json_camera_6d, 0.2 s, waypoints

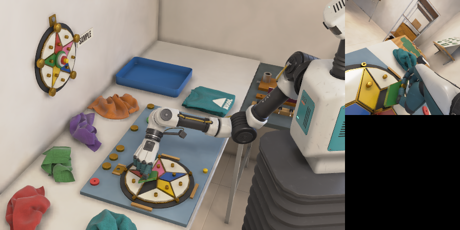R -97 230 1550, -19 91 37, -25 33 -91, 3, tips 18 33 106, 19 57 109, 7 45 62, -10 43 56, -22 41 51. Base. Camera 1938, 5 -83 -55
{"arm": {"position": [-0.097, 0.230, 1.550], "rotation": [0.951, 0.261, -0.163, -0.245, 0.325, -0.913], "gripper": 0.003, "thumb": [0.018, 0.033, 0.106], "index": [0.019, 0.057, 0.109], "middle": [0.007, 0.045, 0.062], "ring": [-0.010, 0.043, 0.056], "little": [-0.022, 0.041, 0.051]}, "base": [0.000, 0.000, 0.000]}

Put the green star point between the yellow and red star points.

{"arm": {"position": [-0.105, 0.249, 1.555], "rotation": [0.960, 0.249, -0.130, -0.209, 0.320, -0.924], "gripper": 0.000, "thumb": [0.018, 0.041, 0.102], "index": [0.021, 0.048, 0.103], "middle": [0.007, 0.045, 0.062], "ring": [-0.010, 0.044, 0.056], "little": [-0.021, 0.041, 0.052]}, "base": [0.000, 0.000, 0.000]}
